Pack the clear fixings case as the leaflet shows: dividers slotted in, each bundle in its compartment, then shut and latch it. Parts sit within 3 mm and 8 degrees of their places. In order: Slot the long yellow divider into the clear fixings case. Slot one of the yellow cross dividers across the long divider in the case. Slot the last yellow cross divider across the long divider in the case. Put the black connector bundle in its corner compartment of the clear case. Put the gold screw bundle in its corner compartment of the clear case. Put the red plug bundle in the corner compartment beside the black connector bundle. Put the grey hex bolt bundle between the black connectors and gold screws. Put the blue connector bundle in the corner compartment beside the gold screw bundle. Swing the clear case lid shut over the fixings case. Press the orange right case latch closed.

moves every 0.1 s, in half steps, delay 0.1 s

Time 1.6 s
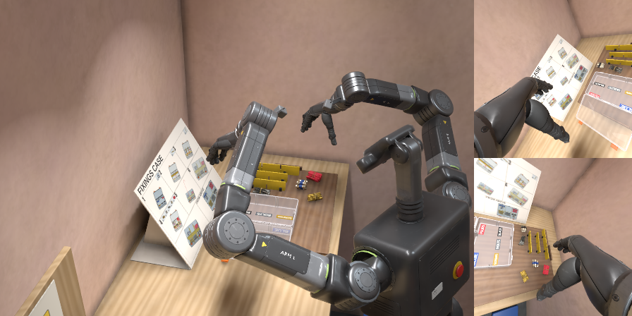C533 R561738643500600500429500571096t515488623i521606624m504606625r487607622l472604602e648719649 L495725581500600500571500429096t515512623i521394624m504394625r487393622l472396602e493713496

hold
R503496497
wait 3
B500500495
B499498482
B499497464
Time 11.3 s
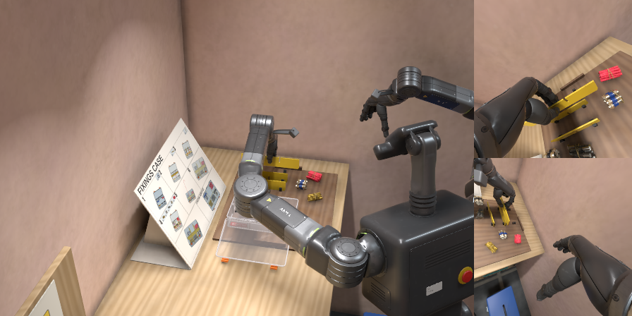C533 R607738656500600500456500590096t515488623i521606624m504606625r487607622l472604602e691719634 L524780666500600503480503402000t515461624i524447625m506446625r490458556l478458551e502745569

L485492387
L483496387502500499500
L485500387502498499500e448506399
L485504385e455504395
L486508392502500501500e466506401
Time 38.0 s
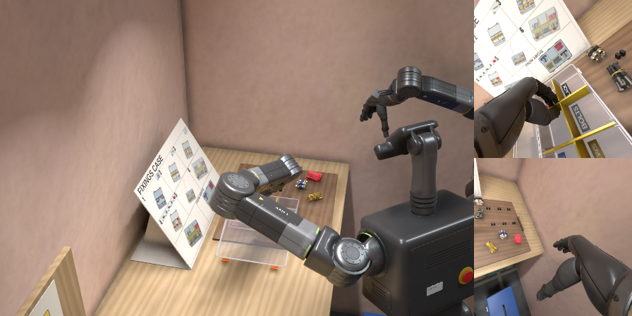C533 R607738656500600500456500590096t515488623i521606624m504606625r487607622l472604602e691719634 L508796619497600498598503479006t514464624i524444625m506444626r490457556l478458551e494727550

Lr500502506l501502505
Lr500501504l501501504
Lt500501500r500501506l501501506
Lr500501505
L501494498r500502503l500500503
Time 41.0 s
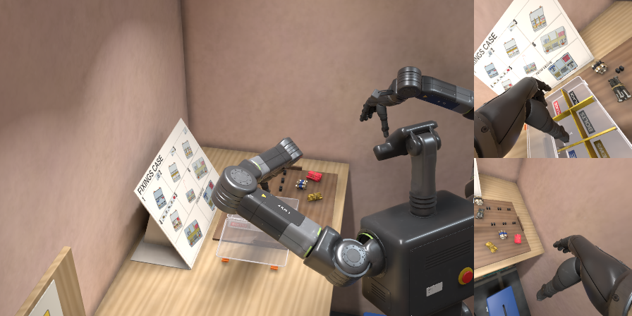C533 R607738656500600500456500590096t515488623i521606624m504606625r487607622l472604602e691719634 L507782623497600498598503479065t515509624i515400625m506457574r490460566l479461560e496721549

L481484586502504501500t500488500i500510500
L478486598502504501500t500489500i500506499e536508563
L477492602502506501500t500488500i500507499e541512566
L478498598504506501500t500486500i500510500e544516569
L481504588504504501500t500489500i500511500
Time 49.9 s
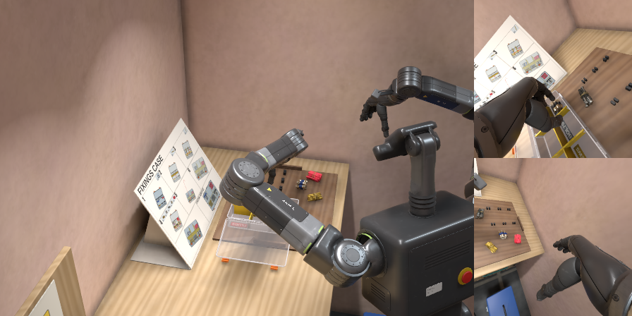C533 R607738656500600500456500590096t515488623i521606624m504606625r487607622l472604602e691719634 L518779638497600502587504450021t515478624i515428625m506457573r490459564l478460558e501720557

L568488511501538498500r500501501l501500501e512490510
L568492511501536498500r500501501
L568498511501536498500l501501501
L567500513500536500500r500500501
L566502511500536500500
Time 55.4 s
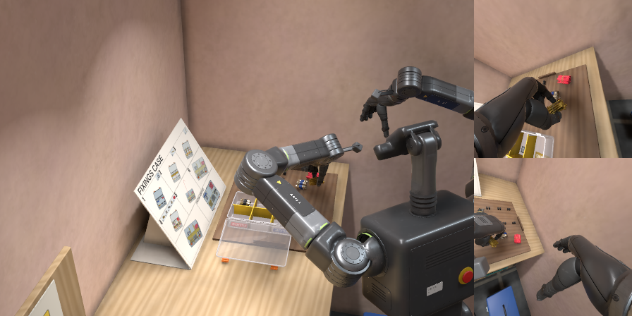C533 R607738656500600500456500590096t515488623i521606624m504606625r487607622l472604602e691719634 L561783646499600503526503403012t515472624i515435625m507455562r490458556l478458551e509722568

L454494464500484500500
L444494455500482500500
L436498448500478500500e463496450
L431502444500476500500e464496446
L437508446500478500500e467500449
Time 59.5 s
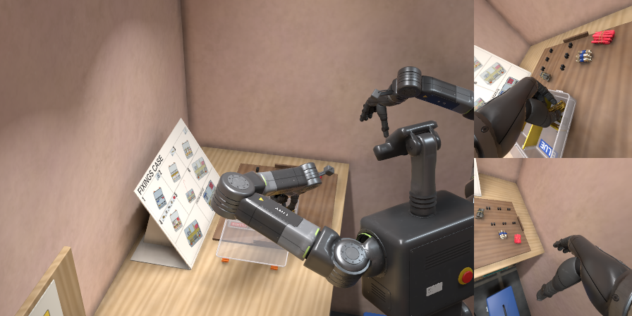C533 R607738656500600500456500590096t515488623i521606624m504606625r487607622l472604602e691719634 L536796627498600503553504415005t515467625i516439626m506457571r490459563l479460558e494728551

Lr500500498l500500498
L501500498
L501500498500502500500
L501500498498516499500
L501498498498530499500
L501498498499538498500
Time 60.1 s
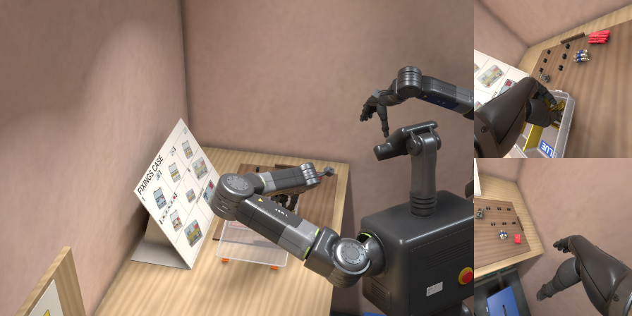C533 R607738656500600500456500590096t515488623i521606624m504606625r487607622l472604602e691719634 L536796627498600502543503410005t515467625i515439626m506456570r490459562l479460556e493729549

L501500498499538498500
L499500498500538500500e486506471
L501500498500540500500
L501498498498540499500
L501500498498538499500
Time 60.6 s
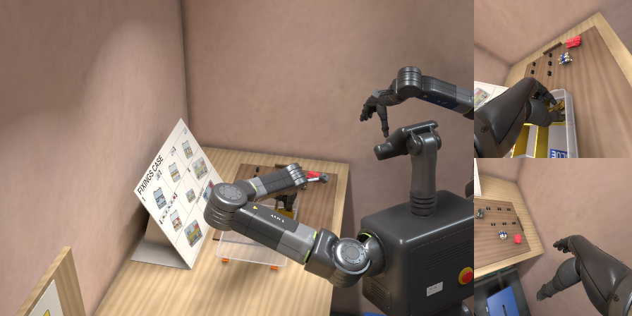C533 R607738656500600500456500590096t515488623i521606624m504606625r487607622l472604602e691719634 L537796627499600501505501400005t516467625i515439626m506456570r490459562l479460556e489731542

L501500498498538499500
L501500498498538499500
L501500498498540499500e495506490
L501500498500536500500
L500500500500522500500
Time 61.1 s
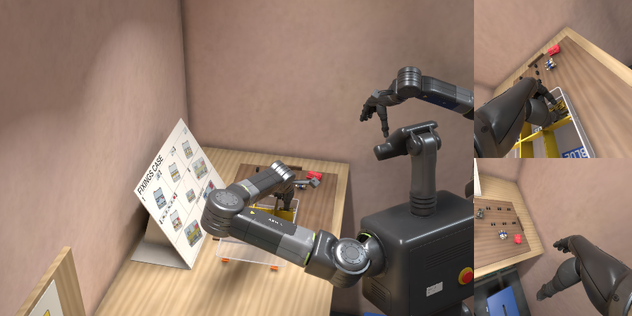C533 R607738656500600500456500590096t515488623i521606624m504606625r487607622l472604602e691719634 L537796627500600500475500403005t516467625i515439626m506456570r490459562l479460556e487733539

L501500498500510500500
hold
hold
L499500498
L497500497t499497499m500500499
Lt500499500i500501500
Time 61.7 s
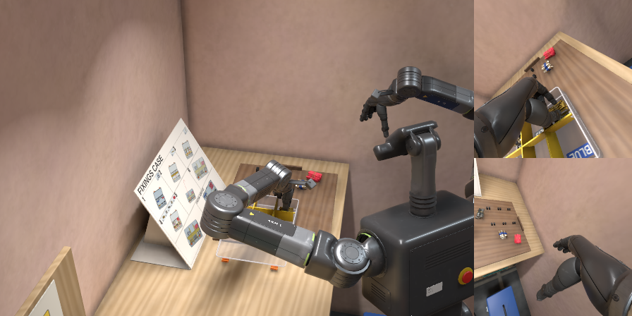C533 R607738656500600500456500590096t515488623i521606624m504606625r487607622l472604602e691719634 L537796627500600500470500404005t516467625i515439626m506456570r490459562l479460556e487733538

Lt500501500i500499500m500500501
Lt500501500i500499500m500500501
Lt500502500i500498500
Lt500502500i500498500
Lt500502500
Li499498500
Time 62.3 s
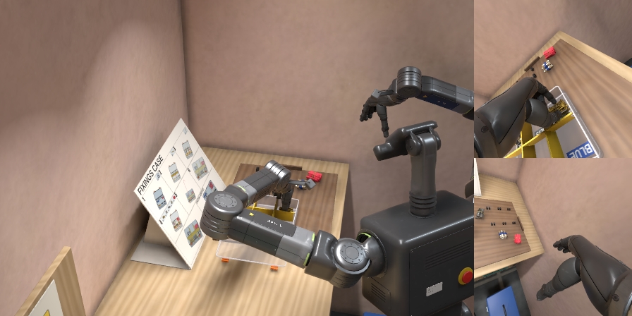C533 R607738656500600500456500590096t515488623i521606624m504606625r487607622l472604602e691719634 L536797627500600500471500404008t516469625i515437626m506456571r490459562l479460556e487733538

Lt500502500
Li499497500
L501494498t500503500
L502478499i499496500
L504460501t500506500i499494500e504480499
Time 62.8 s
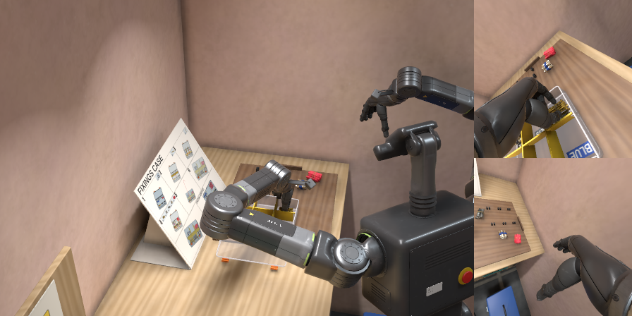C533 R606738656500600500456500590096t515488623i521606624m504606625r487607622l472604602e691719634 L536794627500600500471500404011t515472624i515434626m506456571r490459562l479460556e487733538

L507442506t500508500i500491500m500500501r500500502l500500502e508472500
L513434514500502500500t500510500i500490500m500500502e512470510
L525444536500506500500i500494500m500500502r500500502
L536454563501510498500t500503500m500500502r500500502l500500502
L546468578501514498500m500500502
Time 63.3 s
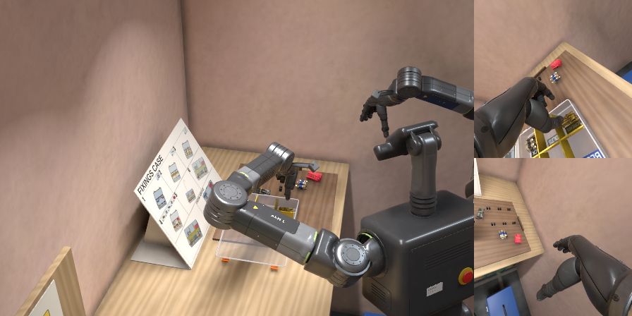C533 R607738656500600500456500590096t515488623i521606624m504606625r487607622l472604602e691719634 L541781634500600500467500406026t515482624i515425626m506456573r490460565l479460558e492727545

L551474583502514499500
L552484586504514501500e550500585
L554490587504514501500e555508585
L552500586502514499500e559518584
L550506585502514499500
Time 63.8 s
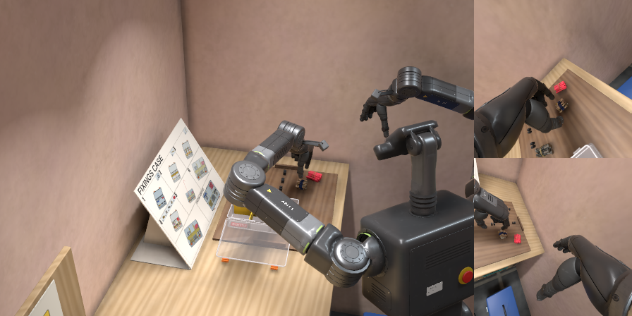C533 R607738656500600500456500590096t515488623i521606624m504606625r487607622l472604602e691719634 L555778657501600501455501411026t515481624i515424626m506456574r490460565l478460559e505728567

L546510578504512499500
L543512569504512499500
L532510553
L521506535502506499500
L510500517
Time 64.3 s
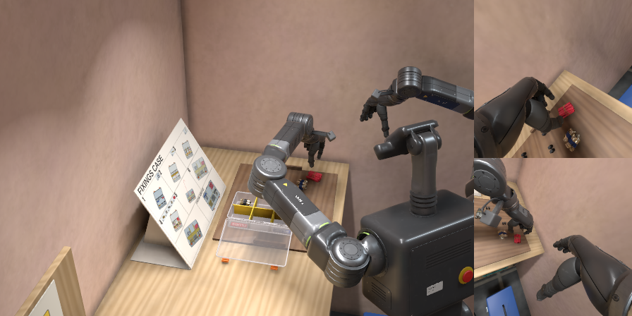C533 R607738656500600500456500590096t515488623i521606624m504606625r487607622l472604602e691719634 L565781674502600502447503416026t515481624i515424626m506456574r490460566l478460559e519735582

hold
hold
hold
hold
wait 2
L497496497
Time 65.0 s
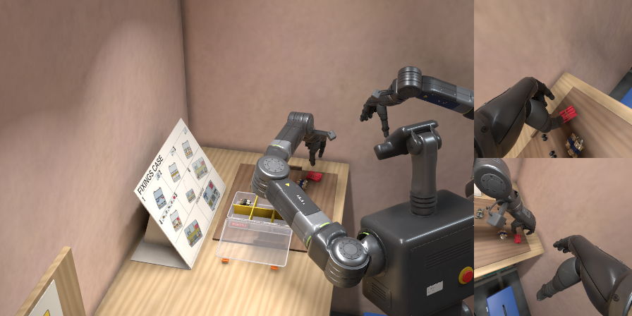C533 R607738656500600500456500590096t515488623i521606624m504606625r487607622l472604602e691719634 L565781675502600503446504416026t515481624i515424626m506456574r490460566l478460559e520736582

hold
hold
hold
L499514498
L499530498
L499546498e498520506
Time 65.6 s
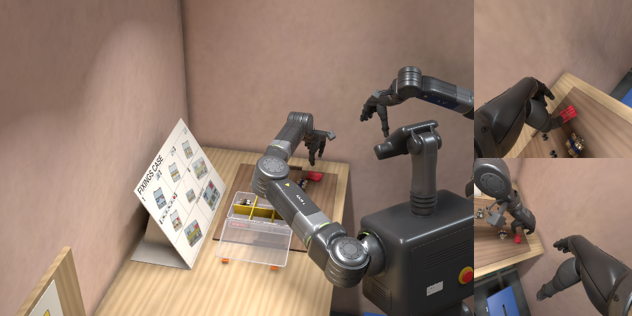C533 R607738656500600500456500590096t515488623i521606624m504606625r487607622l472604602e691719634 L565783675502600503446504416026t515481624i515424626m506456574r490460566l478460559e519738582

L498550499500502500500e501520504
L498548499
L499542498
L499538496
L499528498
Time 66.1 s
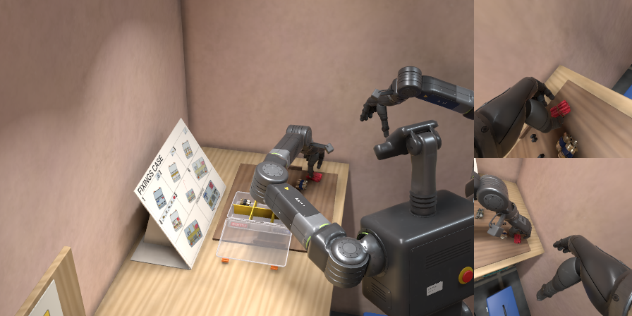C533 R607738656500600500456500590096t515488623i521606624m504606625r487607622l472604602e691719634 L565796675502600503445503416026t515481624i515424626m506456574r490460566l478460559e519743583

L501514498
hold
hold
L499498496t499497500i500504500
Lt499495500i500506500
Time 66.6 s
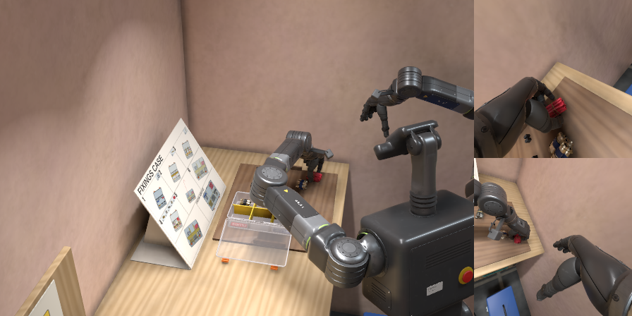C533 R607738656500600500456500590096t515488623i521606624m504606625r487607622l472604602e691719634 L565799675502600503445504416025t515481624i515425626m506456574r490460566l478460559e519744583

Lt500495500i500506500
Lt500496500i500506500
Lt500496500i500507500
Lt500498499i500504499
Lt501493499i501508498m500500498r500500499l501500499
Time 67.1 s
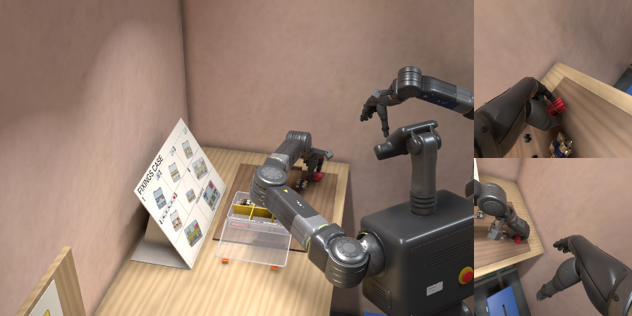C533 R607738656500600500456500590096t515488623i521606624m504606625r487607622l472604602e691719634 L565799675502600503445504416018t515477625i515431626m507456574r490460565l478460559e519744583

Lt501489498i502510497m500500497r500500497l501500497
Lt501489498m500500497
Lt501488497i501511497m500500497r500500497l500500497
Lm500500497r500500497
Lt501489498m500500497l500500498
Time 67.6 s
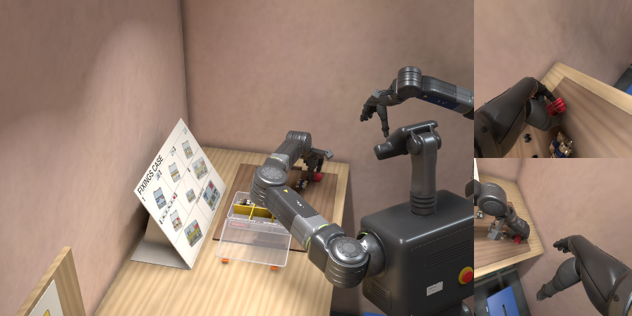C533 R607738656500600500456500590096t515488623i521606624m504606625r487607622l472604602e691719634 L565799675502600503445504416017t515476624i515432625m507456570r491460561l479460555e519744583

L499494498m500500497r499500497l500499498
L499478498
L499460498m500500497r500499497l500499498
L501442498
L501434498i502510498m500500497r500499498l500499498
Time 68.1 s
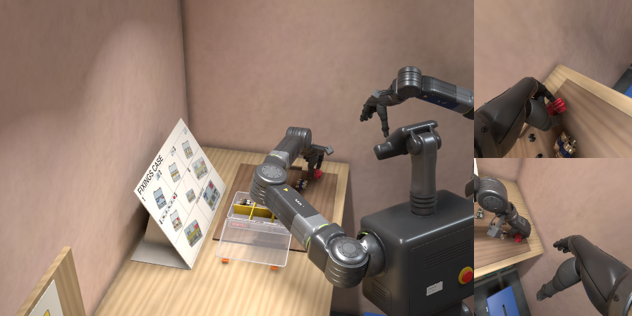C533 R607738656500600500456500590096t515488623i521606624m504606625r487607622l472604602e691719634 L565792675502600503445504416017t515476624i515433625m507456565r490459557l478459552e519741583

L501442498e509468498
L499458496e508476502
L499476498m500499499r500498499
L499490498
hold
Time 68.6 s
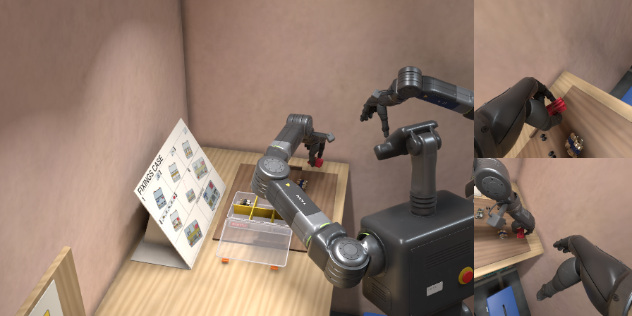C533 R607738656500600500456500590096t515488623i521606624m504606625r487607622l472604602e691719634 L565783675502600503445504416017t515476624i515432626m507455563r490457556l478458551e520736582

hold
L486494483500492500500
L469490470500484500500
L449486454500476500500
L438484442500470500500
L431484436500466500500e446460434
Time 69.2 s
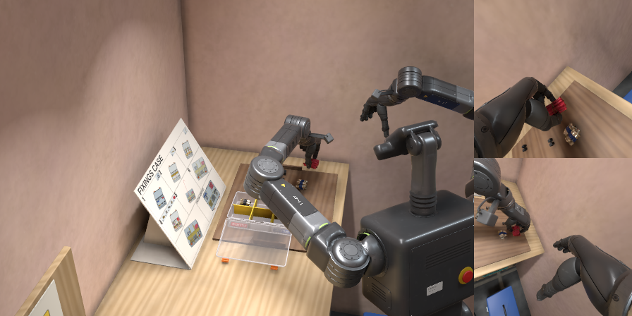C533 R607738656500600500456500590096t515488623i521606624m504606625r487607622l472604602e691719634 L555781667502600503460503409017t515476624i515432626m507455563r490457556l478458551e510731573

L431486436500466500500e453458432
L429490436500466500500e457466431
L429492436500464500500e461474433
L429492436500464500500e466476432
L430496434498464499500e469484435
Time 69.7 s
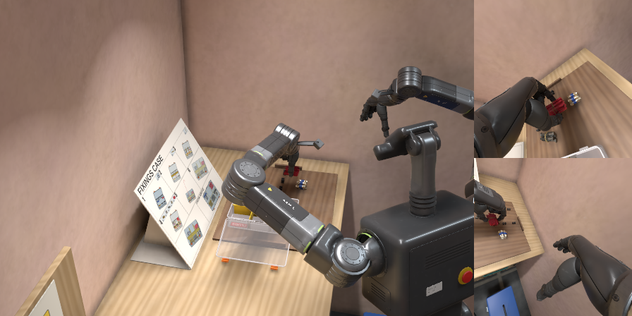C533 R607738656500600500456500590096t515488623i521606624m504606625r487607622l472604602e691719634 L538779653501600505488505401017t515476624i515432626m507455563r490457556l478458551e498722554

L428500433498464501500e471490435
L429502436498464501500e473494436
L431504436498466499500e477496437
L429506436500466500500
L429508436499464502500
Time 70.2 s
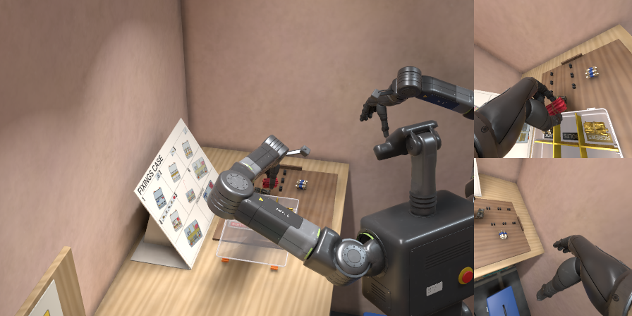C533 R607738656500600500456500590096t515488623i521606624m504606625r487607622l472604602e691719634 L520780636500600504520504402017t515476624i515432626m507455563r490457556l478458551e491721536

L429510436499464502500
L434512439498466499500
L441512445498470499500
L454510457499476502500
L469508470499484502500e491518474
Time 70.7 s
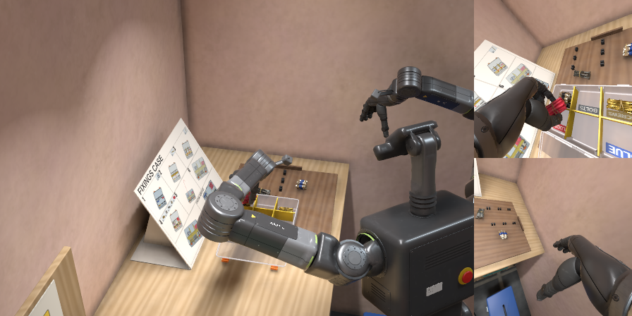C533 R606738656500600500456500590096t515488623i521606624m504606625r487607622l472604602e691719634 L501783620499600504550504413017t515476624i515432626m507455563r490457556l478458551e486726522

L484504483e495516490
L496500493498498499500e498508499
hold
hold
hold
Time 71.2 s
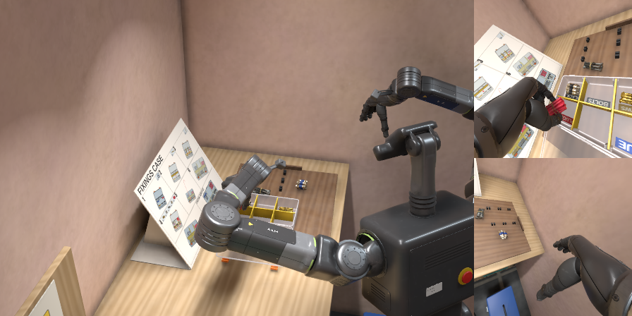C533 R606738656500600500456500590096t515488623i521606624m504606625r487607622l472604602e691719634 L499784618499600503553503415017t515476624i515432626m507455563r490457556l478458551e486728521

hold
L502498501
L504498501
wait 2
L502496499
hold
L502508499
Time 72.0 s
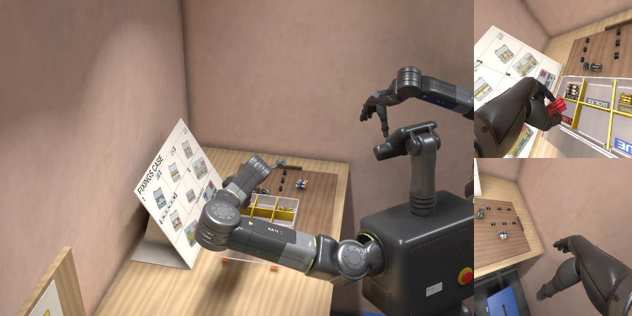C533 R606738656500600500456500590096t515488623i521606624m504606625r487607622l472604602e691719634 L499784618498600503553503415017t515476624i515432626m507455563r490457556l478458551e486727521

L501528498
L501542498
L501546498
L501542498
L501536498
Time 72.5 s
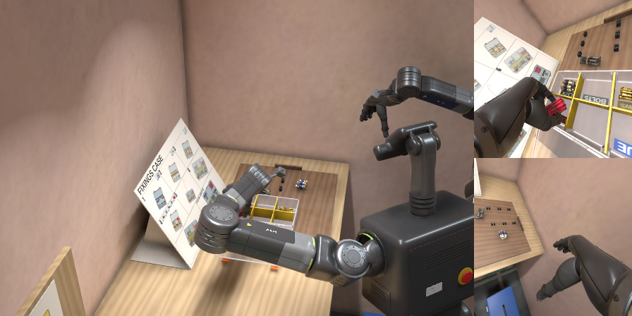C533 R606738656500600500456500590096t515488623i521606624m504606625r487607622l472604602e691719634 L499794618498600503553503415017t515476624i515432626m507455563r490457556l478458551e485731522

L501526498t501494499i501506499
Lt500499500i500501500
Lt500501500i500499500
Lt500502500i500499500
Lt500502500i500499500
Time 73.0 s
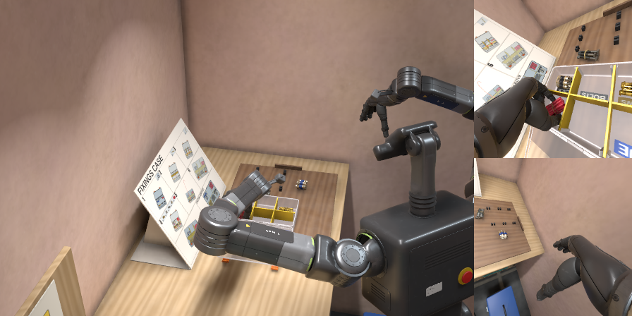C533 R606738656500600500456500590096t515488623i521606624m504606625r487607622l472604602e691719634 L499798618499600503553503415019t515477625i515430626m507455563r490457556l478458551e484733523

hold
Lt500502500
Lt500503500
Li500499500
Li500499499
L502494499t499503500
L502490499i500498500
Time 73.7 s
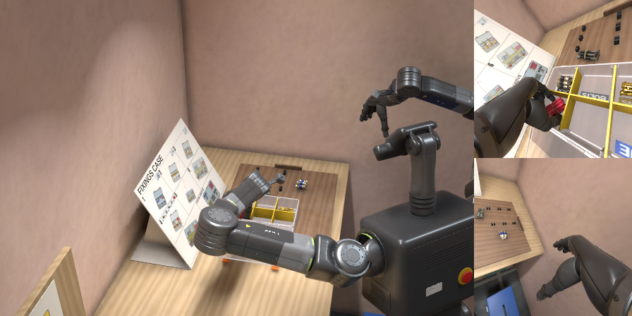C533 R606738656500600500456500590096t515488623i521606624m504606625r487607622l472604602e691719634 L499798618499600503553503415020t515477624i515430625m507455563r490457556l478458551e484733523

L502486499
L502484499t500503500
L501486498t500501500e502488499
Lt500498500m500501505r500502504l501502502
Li500501500m500501506l501503503
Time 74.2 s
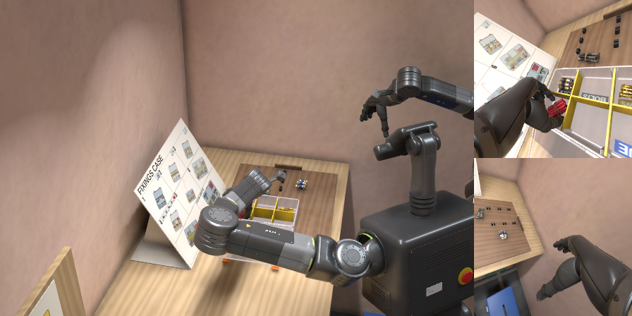C533 R606738656500600500456500590096t515488623i521606624m504606625r487607622l472604602e691719634 L499795618499600503553503415023t515480624i515428626m507456564r490458557l478459552e485731522

Lm500500506r500502507l500502505
L502498501t500499500m499500506
Lt501495500i500506500m499500506r500501506l500500505
Lt500495500
Lt500495500i500506500m500500502
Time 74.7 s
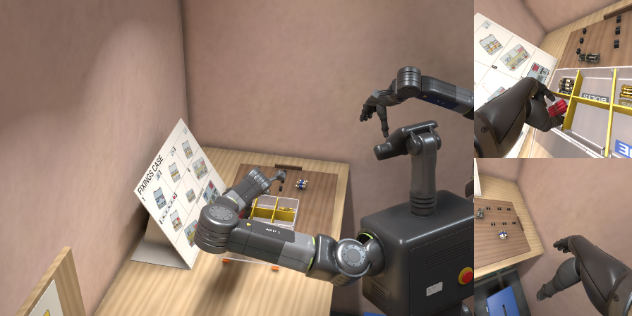C533 R606738656500600500456500590096t515488623i521606624m504606625r487607622l472604602e691719634 L499795618499600503553503415016t515476624i515432626m506456573r490460565l478461558e485731523

Lt500495500i500506500
Lt500495500i500506500
Lt500495500i501507500
Lt500497499i500505498m500500499r500499499
Lm500500498r500500498l501500498
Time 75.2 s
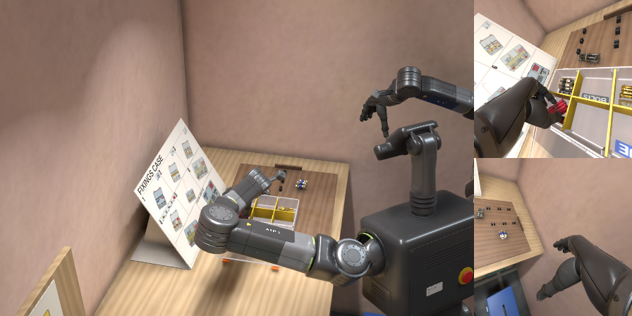C533 R606738656500600500456500590096t515488623i521606624m504606625r487607622l472604602e691719634 L499795618498600503553503415009t515471625i515438627m506457574r490460566l478461559e485731523

Lm500500497r500500497
Li500502499m500500497l500500498
Lm500500497r499499498l500499498
hold
L501498498500508500500
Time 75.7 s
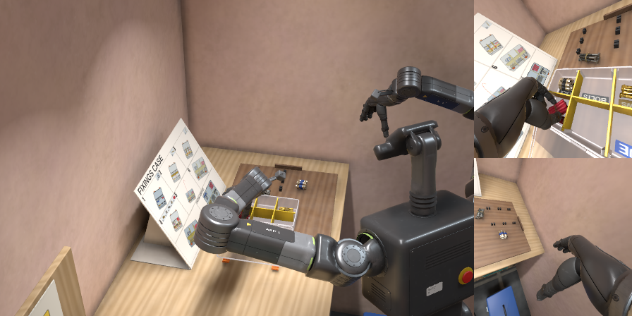C533 R606738656500600500456500590096t515488623i521606624m504606625r487607622l472604602e691719634 L499795618498600503553503415009t515472624i515438625m506456570r490459563l479460556e485731523

L501498498500522500500
L501498498500532500500
L501498498500536500500
L502498499498536499500
L501498498498536499500
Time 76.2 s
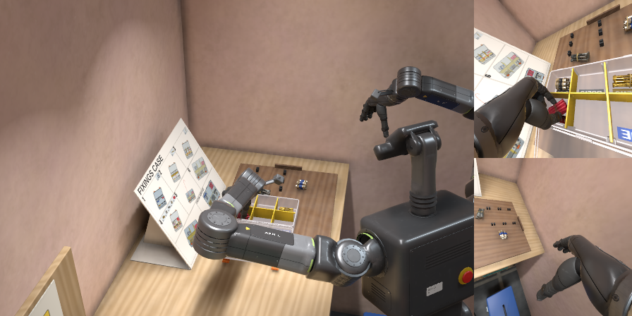C533 R606738656500600500456500590096t515488623i521606624m504606625r487607622l472604602e691719634 L499795618499600502531503405009t515472624i515438625m506456570r490459563l479460556e484733518

L502498499498536499500
L500498500500538500500
L500498500500538500500e501500498
L501498498498538499500
L502498499498536499500
